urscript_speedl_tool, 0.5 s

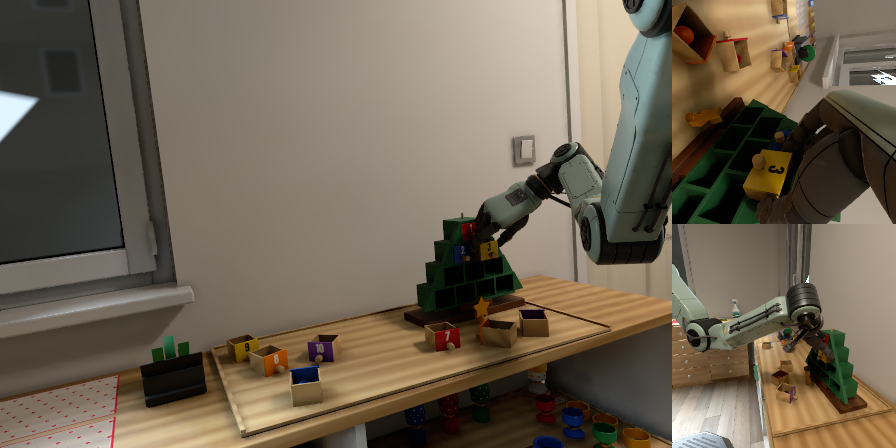R 352 202 1127, -29 72 64, -91 1 -42, 39, tips 20 17 149, 20 95 150, 8 54 77, -13 51 69. Base. Camera 391, -1 10 99, 100 10 0

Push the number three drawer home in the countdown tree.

speedl(in_tool([0.016, -0.001, -0.015, 0.00, 0.00, 0.00]), a=5)
rq_move(164)
set_thumb([0.000, 0.007, 0.000])
set_index([-0.002, -0.007, 0.000])
set_middle([0.000, -0.002, 0.016])
set_ring([0.000, -0.004, 0.015])
set_base([0.000, 0.000, 0.000])
